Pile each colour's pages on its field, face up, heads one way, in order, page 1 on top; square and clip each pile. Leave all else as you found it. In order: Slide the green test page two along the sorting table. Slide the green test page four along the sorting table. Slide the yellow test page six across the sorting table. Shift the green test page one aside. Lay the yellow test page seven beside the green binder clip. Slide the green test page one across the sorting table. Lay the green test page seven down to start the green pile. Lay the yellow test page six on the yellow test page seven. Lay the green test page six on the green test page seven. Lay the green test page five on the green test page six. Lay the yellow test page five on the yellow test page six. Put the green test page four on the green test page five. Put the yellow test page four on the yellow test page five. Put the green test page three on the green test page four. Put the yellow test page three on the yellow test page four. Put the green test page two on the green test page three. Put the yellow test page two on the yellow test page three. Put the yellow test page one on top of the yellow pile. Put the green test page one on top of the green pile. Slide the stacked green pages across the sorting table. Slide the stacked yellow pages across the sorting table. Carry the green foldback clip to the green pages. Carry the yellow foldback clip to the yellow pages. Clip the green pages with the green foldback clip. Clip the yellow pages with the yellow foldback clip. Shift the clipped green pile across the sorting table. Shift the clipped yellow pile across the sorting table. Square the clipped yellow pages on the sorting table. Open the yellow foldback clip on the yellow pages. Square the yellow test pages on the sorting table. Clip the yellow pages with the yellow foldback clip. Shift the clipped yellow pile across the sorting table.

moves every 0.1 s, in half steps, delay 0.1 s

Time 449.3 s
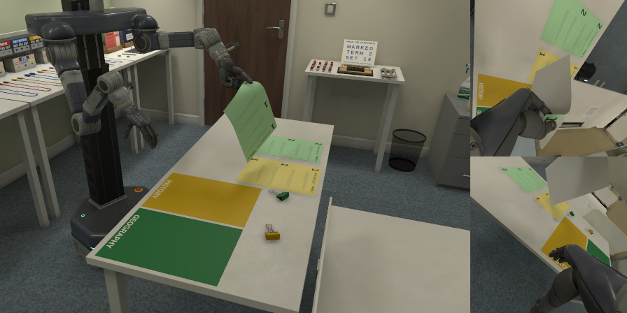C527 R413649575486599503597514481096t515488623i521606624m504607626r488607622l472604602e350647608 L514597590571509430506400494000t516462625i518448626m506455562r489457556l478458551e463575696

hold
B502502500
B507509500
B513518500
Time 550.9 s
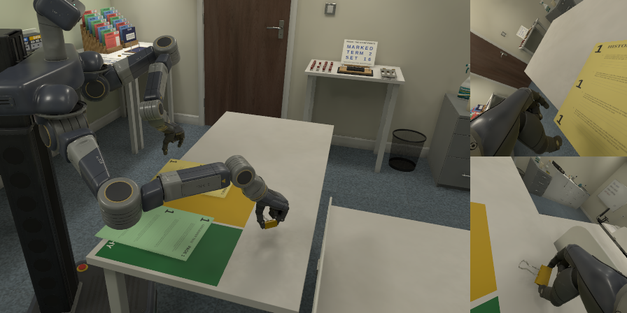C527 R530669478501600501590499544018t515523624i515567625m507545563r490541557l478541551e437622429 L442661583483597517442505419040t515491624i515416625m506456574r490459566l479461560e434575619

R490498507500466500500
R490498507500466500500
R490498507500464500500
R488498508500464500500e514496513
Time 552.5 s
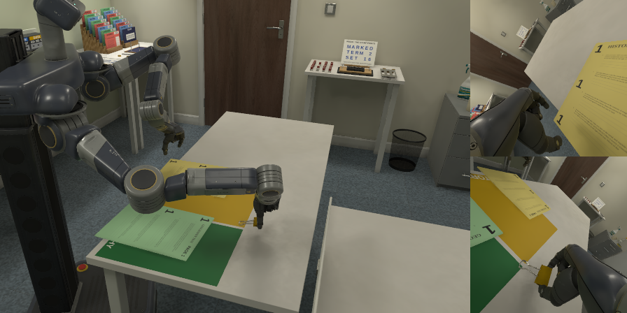C527 R522671482500600501505499600018t515523624i515567625m507545563r490542556l478542551e449621443 L442661583483597517442505419040t515491624i515416625m506456574r490459566l479461560e434575619

R495524502
R497530501
R497524501
R497510501
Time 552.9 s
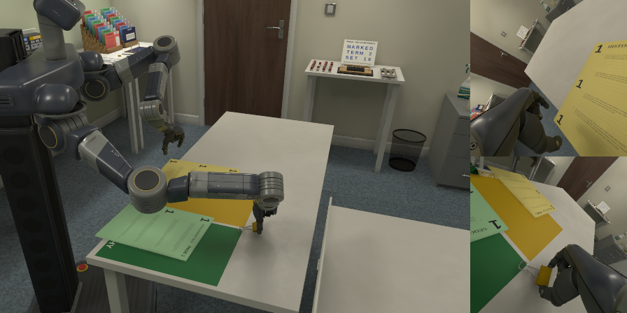C527 R522677483500600501502499600018t514523624i515567625m507545563r490543556l478542551e450623445 L442661583483597517442505419040t515491624i515416625m506456574r490459566l479461560e434575619

hold
hold
Rt501510498i502491498
Rt501500500i500499500
Rt500499500i500501500
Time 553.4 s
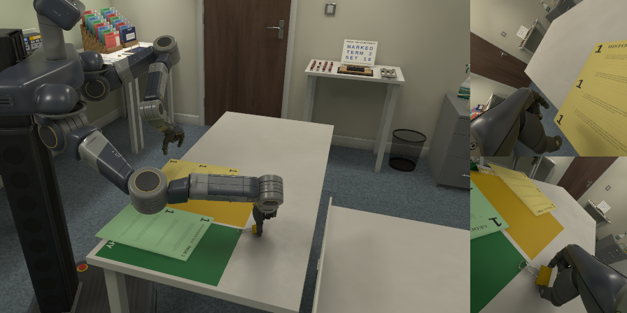C527 R522678483500600501502499600018t514523624i515567625m507545563r490543556l478542551e450623445 L442661583483597517442505419040t515491624i515416625m506456574r490459566l479461560e434575619

Rt500498500i500503500
Rt500497500i500503500
Rt500493500i500508500m500499503r500499502l500499501
Rt501489500i500514500m500499506r500497503l501498505
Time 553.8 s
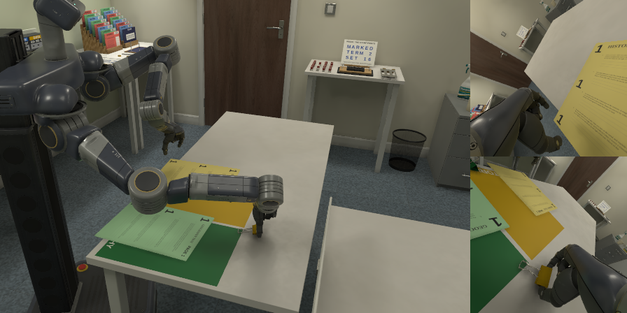C527 R522678483500600501502499600023t514520624i515571625m507545563r490543556l478542551e450623445 L442661583483597517442505419040t515491624i515416625m506456574r490459566l479461560e434575619

Rt501492500i500511500r500498506l500499504
Rm500500506l501498504
Rm499500506r500500503l500499504
Rr500500502l501499504
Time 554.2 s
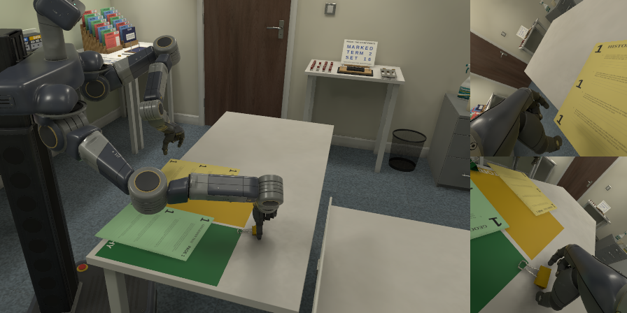C527 R522678483500600501502499600038t515510624i515583625m507544569r490540561l478540555e450623445 L442661583483597517442505419040t515491624i515416625m506456574r490459566l479461560e434575619

Rr500500502
Rm500500501r500500502
Rr500500502l500500501
Rr500500502
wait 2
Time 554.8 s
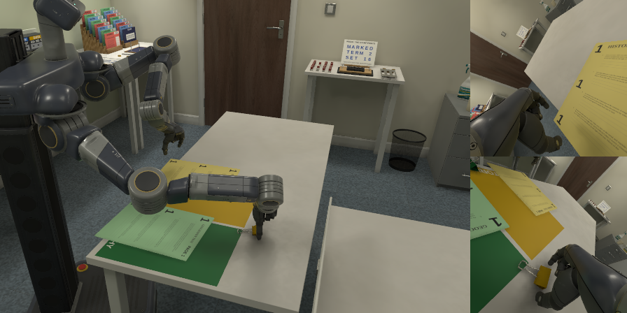C527 R522678483500600501502499600039t515510624i515583625m506543574r490540566l479539559e450623445 L442661583483597517442505419040t515491624i515416625m506456574r490459566l479461560e434575619

hold
R497490501
R497476501
R497452501
R495428502e506466487
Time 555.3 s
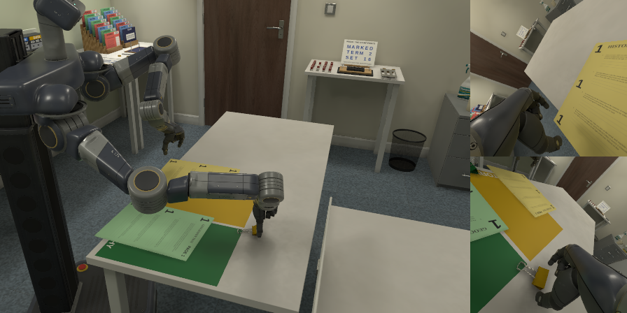C527 R522675483500600501502499600039t515510624i515583625m506543574r490540566l479539559e450623445 L442661583483597517442505419040t515491624i515416625m506456574r490459566l479461560e434575619

R488420508500504500500e497464477
R475428517500510500500
R462442527500518500500
R451458537500528500500
